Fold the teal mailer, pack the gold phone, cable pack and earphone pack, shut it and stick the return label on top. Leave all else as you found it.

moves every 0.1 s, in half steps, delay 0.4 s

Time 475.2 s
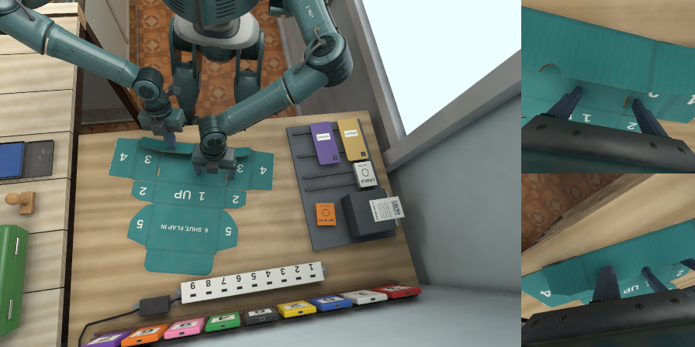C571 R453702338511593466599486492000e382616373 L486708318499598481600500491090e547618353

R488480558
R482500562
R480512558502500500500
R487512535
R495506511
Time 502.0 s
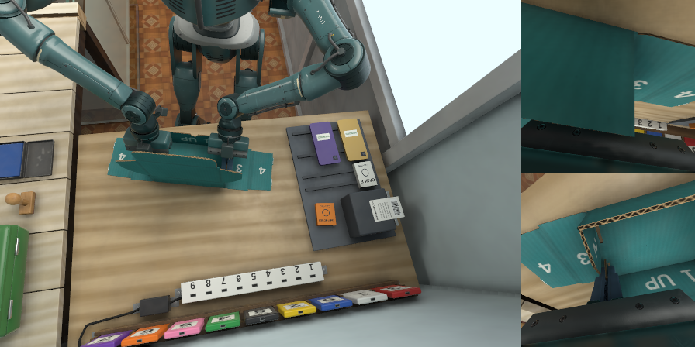C571 R442705324497595467600500492002e385615372 L494705315494573432600500491002e558622355

R498478504
R501454510
R502444518502500500500
R496446524504500500481
R475456527512500499500
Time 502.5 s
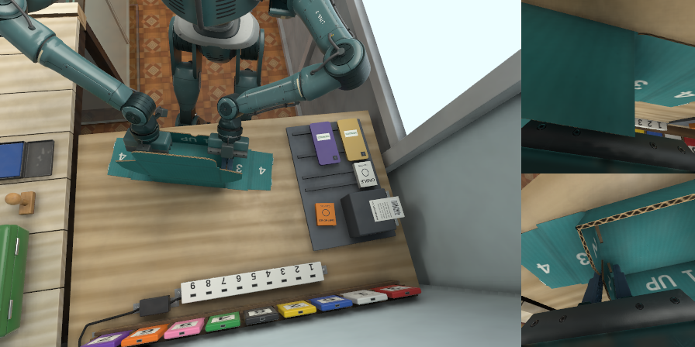C571 R441705324497594467600500492019e385615372 L494705315494573432600500491002e558622355

R448470525520500498500
R423490514524500498500
R408510505526500499500e453514533
R404530504524500500500e461520528
R406538503520500500500
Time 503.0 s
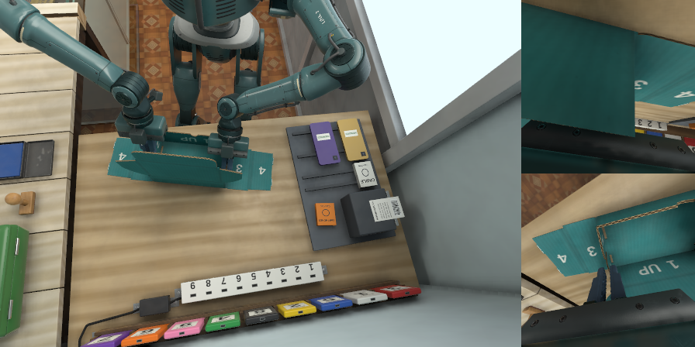C571 R439692329498596471600500492004e379608377 L494705315494573432600500491002e558622355

R406544505518500502500
R414548505516500502500
R444556502510500503500e482544506
R476562498
R496552498
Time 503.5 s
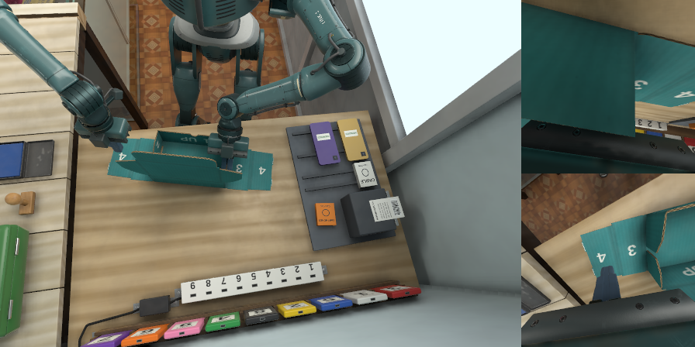C571 R415695332498600492600501492000e367612386 L494705315494573432600500491002e558622355

R502532498
R502516498
hold
R502508498502500500500
hold
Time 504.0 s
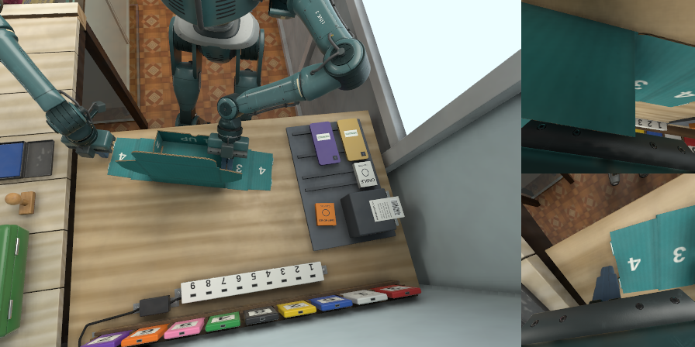C571 R403709333497600500600503492000e363622387 L494705315494573432600500491002e558622355

hold
R508508497
R514506497
R520504496
R522504496
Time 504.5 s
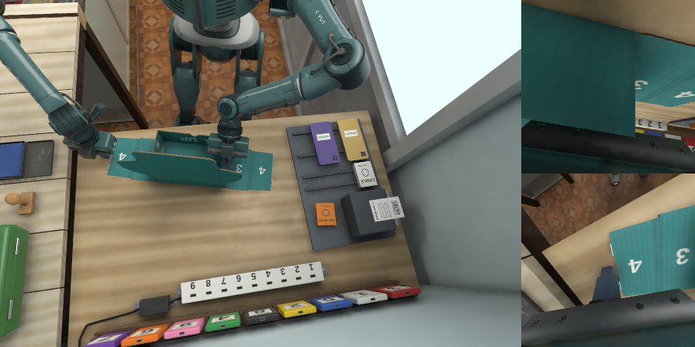C571 R403710333497600500600503492000e363622387 L494705315494573432600500491002e558622355

R516502498
hold
hold
R512502499500500496500
R514490499498498484500
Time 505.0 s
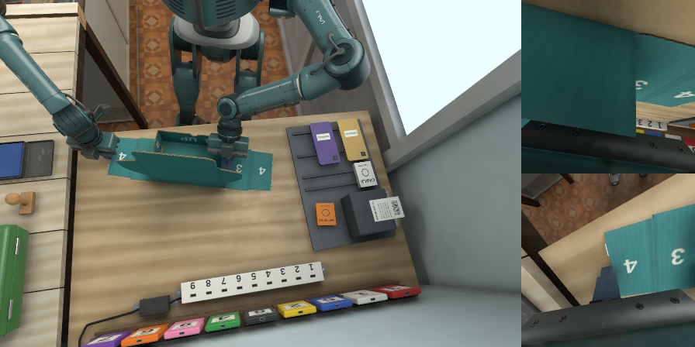C571 R404710333496600500600504492000e364622385 L494705315494573432600500491002e558622355

R518478498497498472500
R522468496496500464500
R526466495496500460500
R527464493496500458500
R529466493496500458500
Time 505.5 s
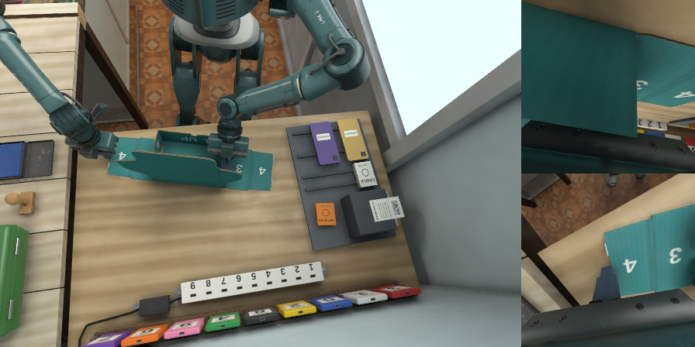C571 R405709333501600500600499492000e363622387 L494705315494573432600500491002e558622355

R531468493496498460500
R529470493496498460500
R527470493496500460500
R527470493496502460500e490514517
R529468493496500460500
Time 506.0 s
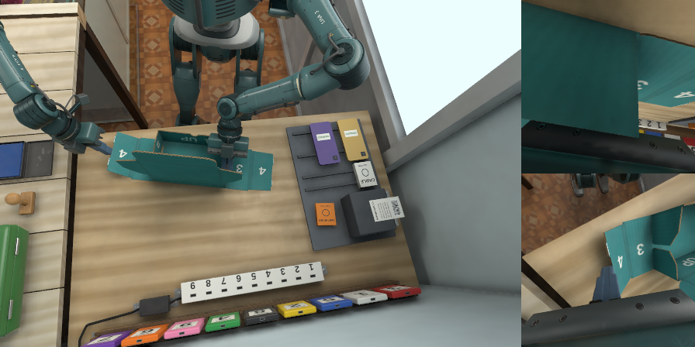C571 R409700332535594497593465492000e355626396 L494705315495573432600499492002e558622355

R531468493496500464500
R522480496498500478500
hold
R500500498
hold
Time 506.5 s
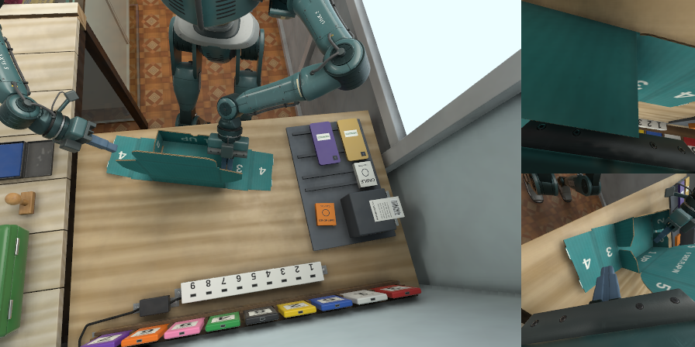C571 R417691331566575495575434494000e352631401 L494705315494573432600500491002e558622355

hold
hold
R500502500
R500500500
R500500500
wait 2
R480512502501500514500
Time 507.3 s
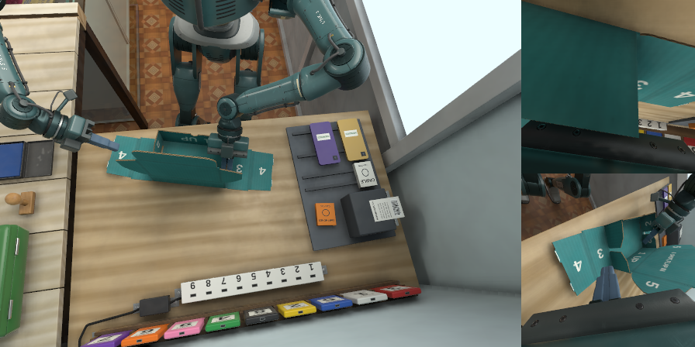C571 R419689331570571494571429494000e352632402 L494705315494573432600500491002e558622355

R460524506503500530500
R454526507504502536500
R456526506504502536500
R460530506504500536500
R464534504506500536500
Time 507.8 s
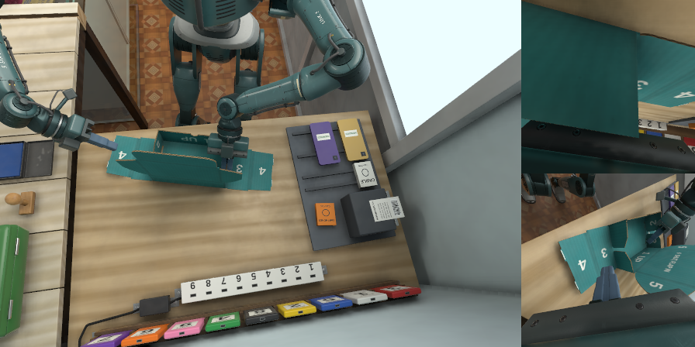C571 R416691332565576494576435494000e352632402 L494705315494573432600500491002e558622355

R470536501506500538500e514480479
R478538500504500536500e518478474
R488546499501500530500
R496548498502500524500
R510536497
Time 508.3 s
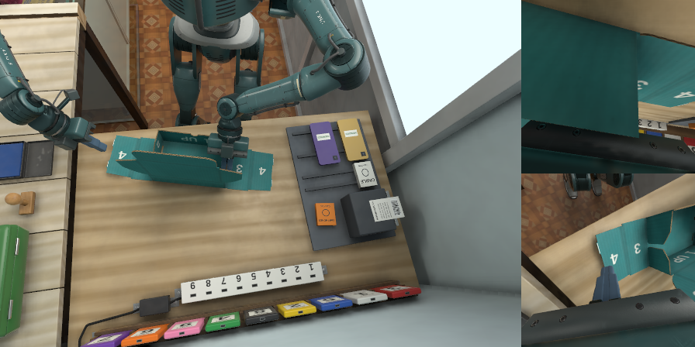C571 R405698334536593497593464492000e352627401 L494705315494573432600500491002e558622355

R522520496500500500500
R522500498499500490500
R518484496498500484500
R520476496498500478500
R524472496497500472500
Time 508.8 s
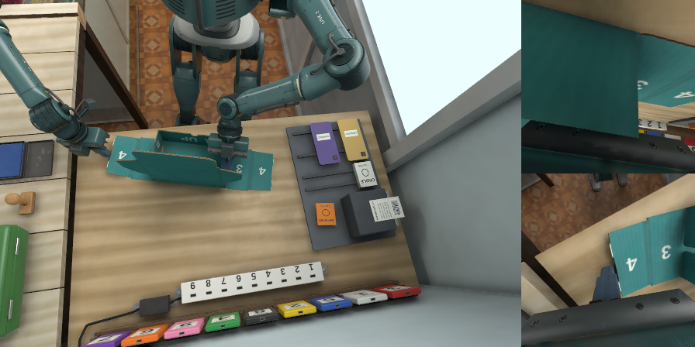C571 R404709334516599499598484492000e357625393 L494705315494573432600500491002e558622355

R526472495497500468500
R526472495497500468500
R526472495497500466500
R524472496497500466500
R523472494497500466500
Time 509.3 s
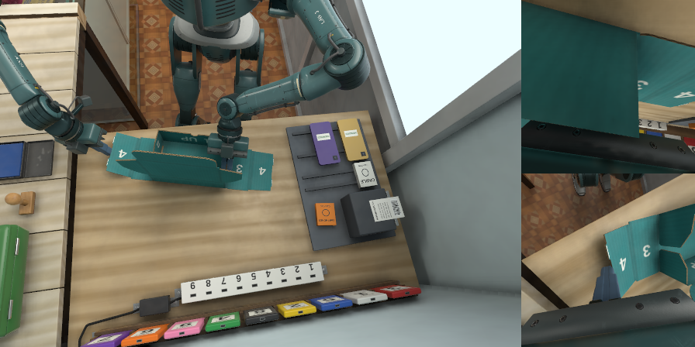C571 R408703333533594497594467492000e355627396 L494705315494573432600500491002e558622355

R525470493497500468500
R529468493497500472500
R531470493498500476500
R521482494499500486500
hold
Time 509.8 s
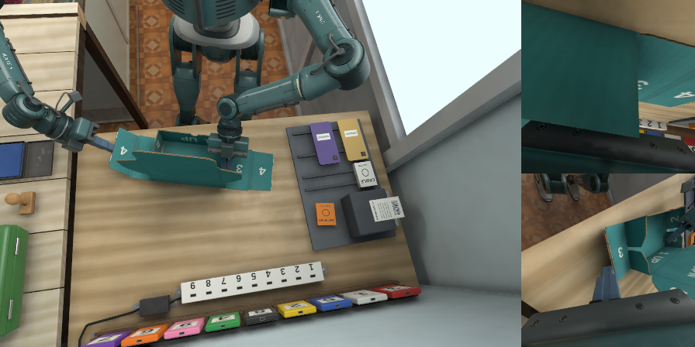C571 R415696332560580495580440493000e352631401 L494705315494573432600500491002e558622355

hold
R500502496
R500504496500502500540
R498514498492504501540e495496509
R500522502486506503540
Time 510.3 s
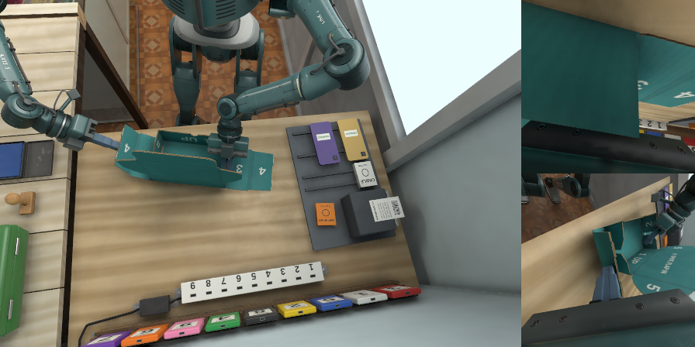C571 R420690332570571494571430494000e352634402 L494705315494573432600500491002e558622355

R522518502490506503540
R546510497496502502534
R558504494
R558502494500500502515
R556502494
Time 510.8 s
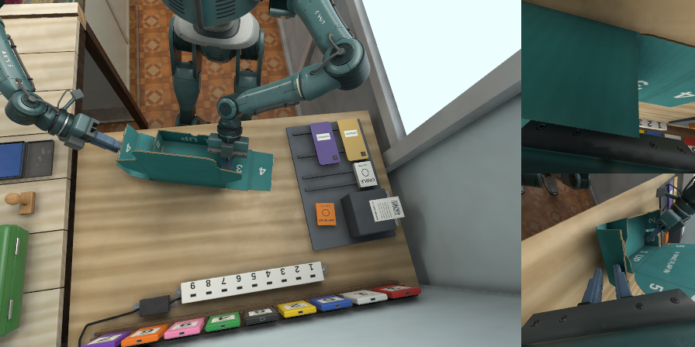C571 R420693332569571487571430496024e350633404 L494705315494573432600500491002e558622355

R554500493500502502500
R549496491500506504500
R545496489499508506500e521474472 Le500510498
R533502487495510513500
R519506486490512521497
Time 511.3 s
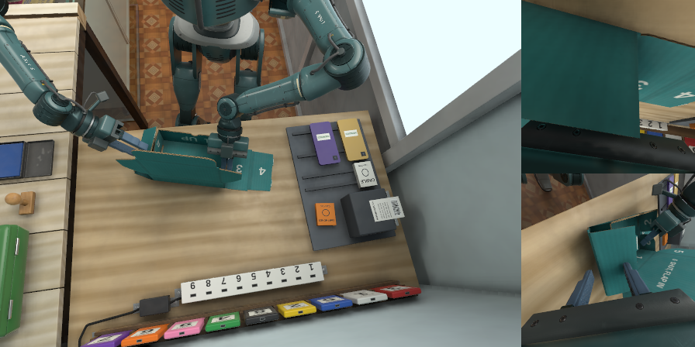C571 R435693331568572485572431497053e354633398 L494705315494573432600500491002e558622355

R507510489486514525500
R501514490487514527500
R499516490487512531500e532456475
R497514488485510534493e533472473
R497514488485510532500e531484473
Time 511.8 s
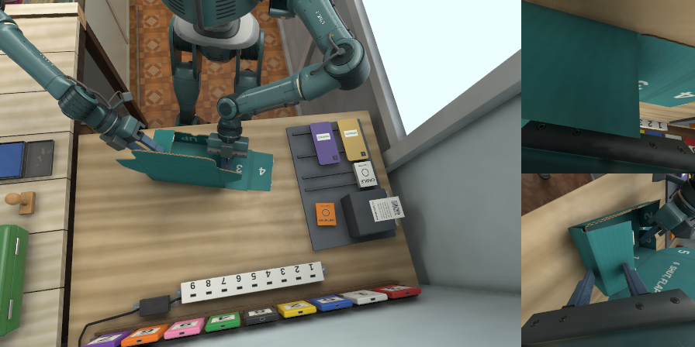C571 R444692328557578475580440494050e360625391 L494705315494573432600500491002e558622355

R497514486485510532500
R497514488483508532500
R497514488483506532495
R495516488483506532500
R497518488483504532496
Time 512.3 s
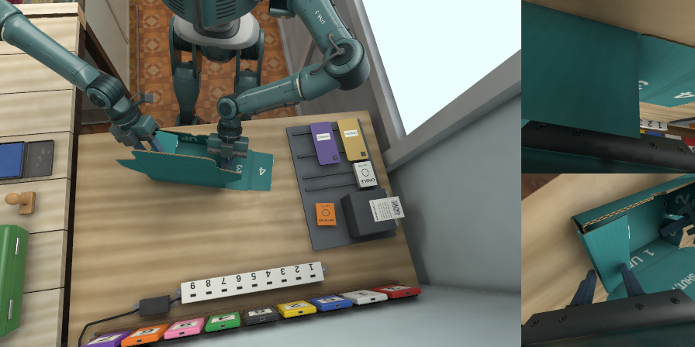C571 R444695326531586459593463492044e367615384 L494705315494573432600500491002e558622355

R497522490485504530500
R495526490487502527500
R495532492492500519500
R496536496
R498524498
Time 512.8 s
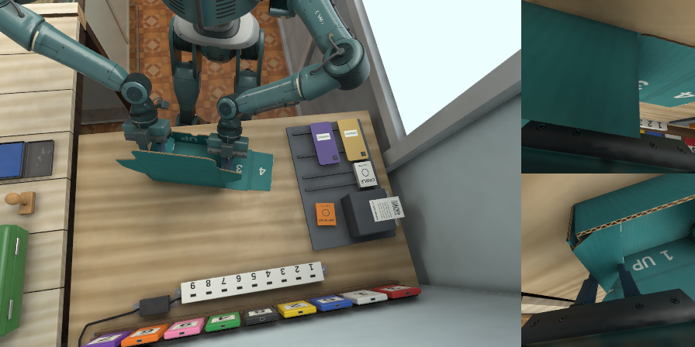C571 R444698324504583444599490492035e379614376 L494705315494573432600500491002e558622355

R498510498
hold
hold
R492504499500502500465
R486502499
